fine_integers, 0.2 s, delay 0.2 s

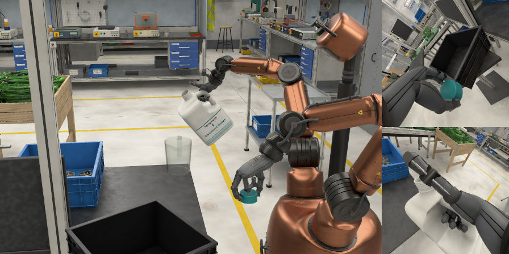R 359 -612 351, 30 35 -89, 32 -91 -25, 7, tips 103 4 28, 21 22 74, 4 24 70, -11 28 57. L 350 259 356, -1 0 -100, -98 -18 1, 40, tips 13 -12 104, 20 -65 105, 5 -65 105, -8 -36 47. Camera 614 1250 897, -11 -94 -33, -99 11 0
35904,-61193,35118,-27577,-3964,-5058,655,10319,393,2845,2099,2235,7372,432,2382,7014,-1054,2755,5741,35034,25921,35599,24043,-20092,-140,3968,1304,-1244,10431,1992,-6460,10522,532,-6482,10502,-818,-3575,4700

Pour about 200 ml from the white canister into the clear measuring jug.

33520,-66770,35198,-28235,-4482,-2760,669,10325,333,2823,2063,2277,7436,432,2378,7000,-1024,2771,5022,34872,26081,35642,24038,-20097,-108,2467,1601,-4550,9425,1822,-4697,10131,432,-4806,10016,-816,-3579,4692
